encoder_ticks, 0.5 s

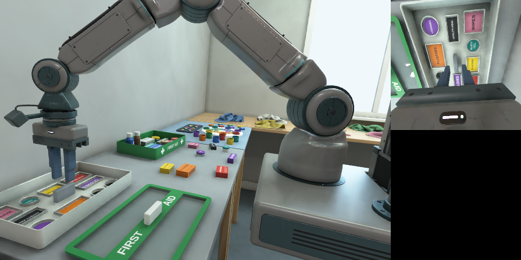R joints -20 47 8 83 -8 50 -64, 600 248 871, 0 0 -100, 100 7 0, 28. Torso joints 505. Base. Camera 155 599 1097, 33 -92 -20, -94 -35 6
1822,2579,2135,2998,1962,2620,1320,28,505,0,0,2048

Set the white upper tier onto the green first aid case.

1822,2594,2134,3000,1960,2603,1321,28,505,0,0,2048
